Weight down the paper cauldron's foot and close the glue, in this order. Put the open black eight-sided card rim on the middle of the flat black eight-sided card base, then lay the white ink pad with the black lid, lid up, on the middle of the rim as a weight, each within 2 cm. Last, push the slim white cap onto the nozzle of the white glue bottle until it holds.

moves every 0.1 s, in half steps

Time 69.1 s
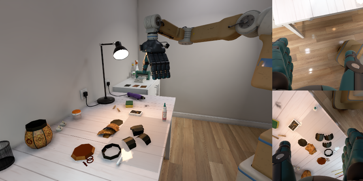C516 R524531449500600499544499410156t500404681i543593684m514593684r486593684l457593684e589479500 L554556247464590525551497586156t500597680i543407683m514407683r486407683l457407683e650526260

R506496501 L504498500
R506496499
R505498493496498500500
R505500485492496501500
R504502476488494501500
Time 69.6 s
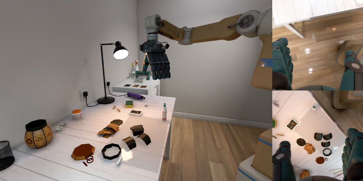C516 R524532448500600497545497411156t500404681i543593684m514593684r486593684l457593684e589479500 L554556247464590525551497586156t500597680i543407683m514407683r486407683l457407683e650526260

R502504462482492500500
R501506452478492500500 L502496500
R500504440472490503500
R501502430466488503500
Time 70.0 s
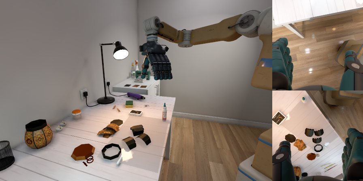C516 R523534437501598480551483416156t500404681i543593684m514593684r486593684l457593684e588484499 L554556247464590524551497586156t500597680i543407683m514407683r486407683l457407683e649526260

R500498422462488504500
R498490414456488504500
R495482406452488507500
R494472400446490507500
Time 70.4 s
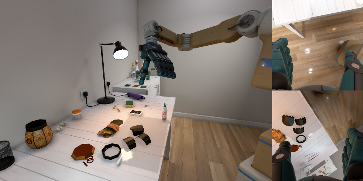C516 R522532417501587451559460430156t500404681i543593684m514593684r486593684l457593684e588490497 L554556248464590524551497586156t500597680i543407683m514407683r486407683l457407683e649526260

R490460398443494510500
R484448401441498510500
R479438406437502512500
R472426414435506512500
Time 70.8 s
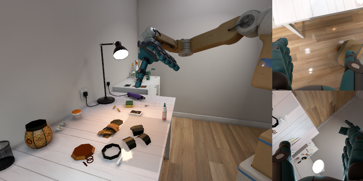C516 R517522395497559419564439454156t500404681i543593684m514593684r486593684l457593684e587499494 L554556247464590524551497586156t500597680i543407683m514407683r486407683l457407683e649526260

R461416429433514512500
R450412444433520510500
R438412462434528508500
R426416483436534506500
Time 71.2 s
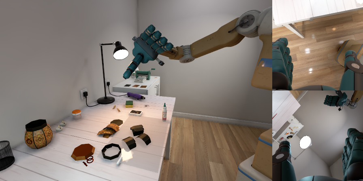C516 R505503382482514403565427477156t500404681i543593684m514593684r486593684l457593684e588509489 L554556248464590524551497586156t500597680i543407683m514407683r486407683l457407683e649526260

R416426506440540502500
R408444525443546495500
R402462542447552487500
R401484556450552479500
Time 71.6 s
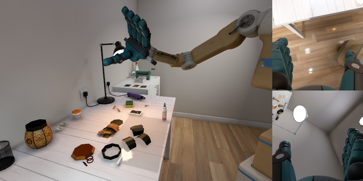C516 R484490387451477416556418490156t500404681i543593684m514593684r486593684l457593684e589520483 L554556248464590524551497586156t500597680i543407683m514407683r486407683l457407683e650526260

R404504564455552470500
R410524563458548462500
R423538558459542454500
R436552548461536448500
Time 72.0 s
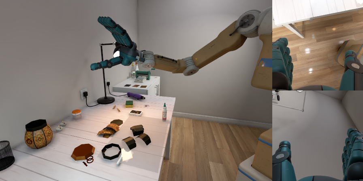C516 R466494400423472442533406501156t500404681i543593684m514593684r486593684l457593684e589527476 L554556248464590524551497586156t500597680i543407683m514407683r486407683l457407683e650526260

R451558535460530444500
R467562517462522439500
R482562498462516437500
R492560485464510435500
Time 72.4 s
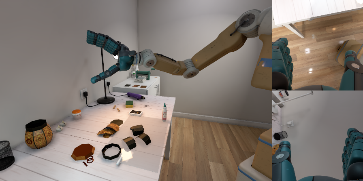C516 R454510406406501465488406531156t500404681i543593684m514593684r486593684l457593684e586530470 L554556248464590524551497586156t500597680i543407683m514407683r486407683l457407683e650526260

R502556476468508435500
R507552471472508436500
R507548471476508440500
R504544478482510441500
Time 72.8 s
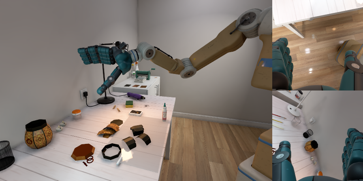C516 R454522401412532466454427551156t500404681i543593684m514593684r486593684l457593684e579527463 L554556247464590524551497586156t500597680i543407683m514407683r486407683l457407683e650526260

R499538488486514443500
R494532497491518445500
R494526503495522448500
R498518504497526452500
